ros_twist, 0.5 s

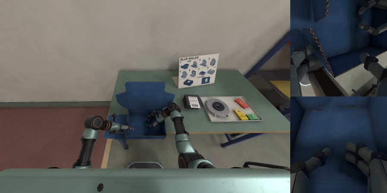R 439 -23 826, -10 73 -68, 100 6 -8, 25, tips 0 -22 145, 12 21 147, -12 20 145. L 355 124 887, 13 -58 -80, -7 -81 58, 81, tips 0 50 145, 12 -50 147, -12 -47 147. Base. Head 0 52. Camera 122 1 1545, 62 0 -78, 0 -100 0

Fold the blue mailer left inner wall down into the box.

right_twist: {linear: {x: 0.000, y: -0.001, z: 0.000}, angular: {x: 0.00, y: 0.00, z: 0.00}}
right_gripper: {position: 0.041}
right_thumb: {thumb_x: 0.000, thumb_y: 0.000, thumb_z: 0.000}
right_index: {index_x: 0.000, index_y: 0.000, index_z: 0.000}
right_middle: {middle_x: 0.000, middle_y: 0.000, middle_z: 0.000}
left_twist: {linear: {x: 0.005, y: -0.127, z: 0.009}, angular: {x: -0.42, y: 0.37, z: -0.08}}
left_gripper: {position: 0.080}
left_thumb: {thumb_x: 0.000, thumb_y: 0.000, thumb_z: 0.000}
left_index: {index_x: 0.000, index_y: 0.000, index_z: -0.002}
left_middle: {middle_x: 0.000, middle_y: 0.000, middle_z: 0.000}
cmd_vel: {linear: {x: 0.000, y: 0.000}, angular: {z: 0.000}}
head: {pan: 0.00, tilt: 0.00}
